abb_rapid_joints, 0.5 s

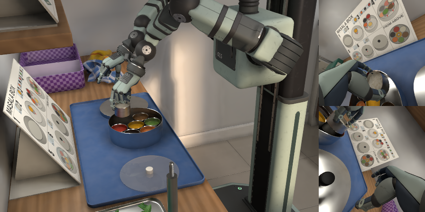R joints 148 69 14 129 16 26 -79, 490 -282 110, 33 -6 -94, 87 39 28, 48, tips 12 -2 104, 13 80 105, 5 36 62, -8 34 56. L joints 123 -18 60 91 72 0 49, 486 -65 107, 7 -13 -99, -86 -51 0, 34, tips 13 -7 104, 13 -70 105, 5 -38 53, -8 -36 47. Torso joints 642. Base. Camera 690 1056 655, -26 -86 -44, -95 31 -4
T_ROB_R: MoveAbsJ [148.4,68.9,14.4,129.1,16.0,25.9,-79.2], vmax, fine, tool0;
T_ROB_R: g_MoveTo 47.5;
T_ROB_R: Set_thumb [12.4,-1.9,104.3];
T_ROB_R: Set_index [12.8,80.0,105.3];
T_ROB_R: Set_middle [5.1,36.4,62.4];
T_ROB_R: Set_ring [-8.4,33.6,55.6];
T_ROB_L: MoveAbsJ [123.1,-18.3,59.8,90.6,71.8,-0.5,48.7], vmax, fine, tool0;
T_ROB_L: g_MoveTo 34.1;
T_ROB_L: Set_thumb [13.1,-7.4,104.5];
T_ROB_L: Set_index [12.9,-70.4,105.5];
T_ROB_L: Set_middle [5.4,-37.7,53.1];
T_ROB_L: Set_ring [-8.3,-35.8,47.2];
Set_torso [641.7];
Set_base [0.0,0.0,0.0];

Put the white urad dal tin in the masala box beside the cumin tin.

T_ROB_R: Set_thumb [12.3,-1.4,104.4];
T_ROB_R: Set_index [12.0,79.9,105.3];
T_ROB_R: Set_middle [5.1,36.4,62.5];
T_ROB_R: Set_ring [-8.4,34.2,55.7];
T_ROB_L: MoveAbsJ [120.6,-20.5,58.2,89.0,71.1,0.9,49.8], vmax, fine, tool0;
T_ROB_L: g_MoveTo 19.2;
T_ROB_L: Set_thumb [12.8,-18.0,103.9];
T_ROB_L: Set_index [13.6,-60.0,104.7];
T_ROB_L: Set_ring [-8.3,-35.1,47.9];
Set_base [-0.1,0.2,0.0];
